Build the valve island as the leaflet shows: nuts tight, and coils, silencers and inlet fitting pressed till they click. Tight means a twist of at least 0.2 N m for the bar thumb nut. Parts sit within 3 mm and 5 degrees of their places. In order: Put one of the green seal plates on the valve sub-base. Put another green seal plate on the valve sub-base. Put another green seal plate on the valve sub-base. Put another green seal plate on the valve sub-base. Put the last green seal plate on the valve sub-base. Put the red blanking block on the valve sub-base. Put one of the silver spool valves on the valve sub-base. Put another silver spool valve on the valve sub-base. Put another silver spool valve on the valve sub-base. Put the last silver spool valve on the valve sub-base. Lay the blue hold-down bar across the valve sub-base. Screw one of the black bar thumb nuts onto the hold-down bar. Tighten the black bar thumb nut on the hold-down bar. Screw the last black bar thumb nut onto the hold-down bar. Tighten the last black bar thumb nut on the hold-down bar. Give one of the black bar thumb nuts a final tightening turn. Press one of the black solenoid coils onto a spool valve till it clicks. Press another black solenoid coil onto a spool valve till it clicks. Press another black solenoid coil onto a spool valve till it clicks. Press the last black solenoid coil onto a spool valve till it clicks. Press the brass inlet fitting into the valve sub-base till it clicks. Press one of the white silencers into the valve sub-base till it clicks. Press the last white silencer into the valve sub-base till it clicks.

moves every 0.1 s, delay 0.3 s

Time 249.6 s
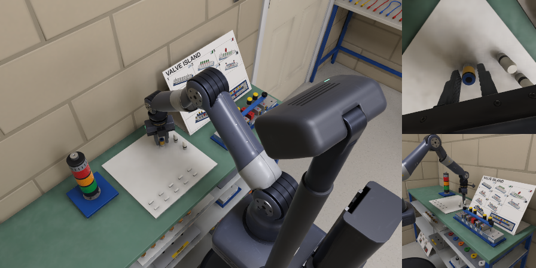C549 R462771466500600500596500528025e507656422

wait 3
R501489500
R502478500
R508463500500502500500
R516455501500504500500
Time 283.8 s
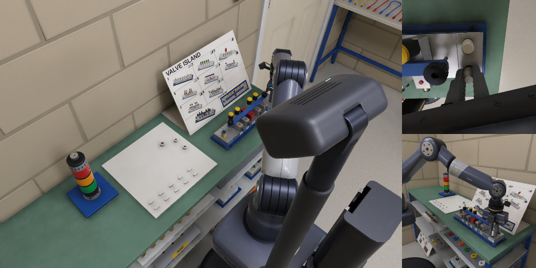C549 R583766525499600500549500587014e571668451

R500499499500500500506
hold
hold
R500499499
hold
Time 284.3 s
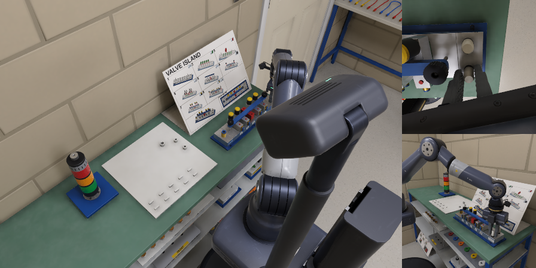C549 R583766525499600500549500587020e571668451

hold
R500486498500500499500
R500472498
R500456498
R500447498
R497441495500501500500
R493443490500501500540
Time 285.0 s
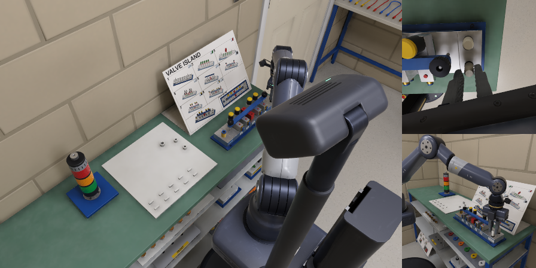C549 R583760525500600500549500587020e571665449

R484445480500502500500
R476454469499503500500
R470470461499504500500
R469483459500505500500
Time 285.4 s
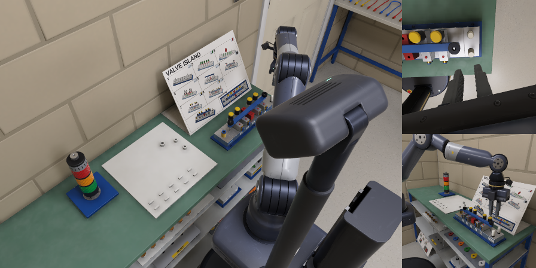C549 R582736523500600501549500587024e569655442

R475493467500504500500
R484497479
R493499490499501500500
R498500496
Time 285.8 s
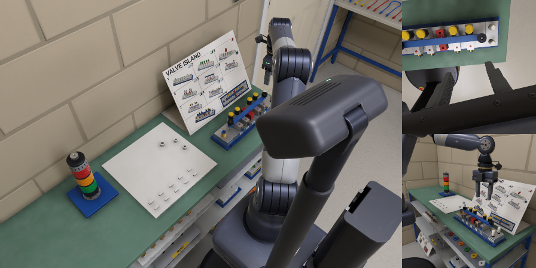C549 R569722506500600501555499583060e562638424

R500500499
hold
hold
hold
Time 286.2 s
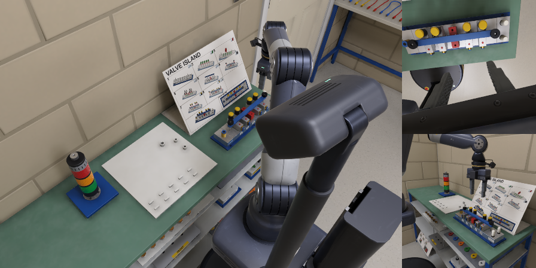C549 R566722502500600500556500583060e561637422

hold
hold
hold
hold
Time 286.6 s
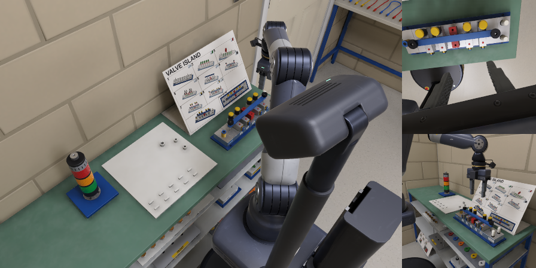C549 R566722502500600500556500583060e561637422

hold
hold
hold
hold
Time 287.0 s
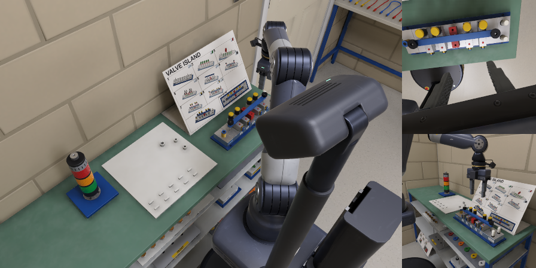C549 R566722503500600500556500583060e561637422

done
